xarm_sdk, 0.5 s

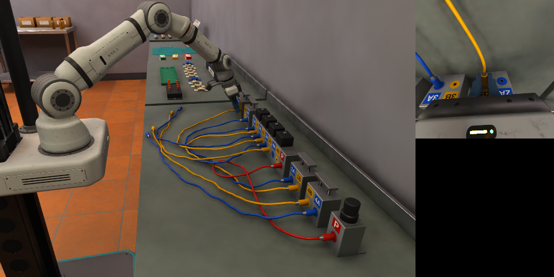R 726 303 893, 34 -3 -94, 7 100 -1, 13. Base. Camera 303 -938 1377, 20 88 -44, 98 -22 1
arm.set_servo_cartesian([726.0, 303.4, 892.9, -179.5, 19.8, 176.4])
arm.set_gripper_position(99)
base.move(0.0, 0.0, 0.0)

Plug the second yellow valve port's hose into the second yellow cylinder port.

arm.set_servo_cartesian([726.2, 303.5, 893.5, -179.5, 19.8, 176.4])
arm.set_gripper_position(184)
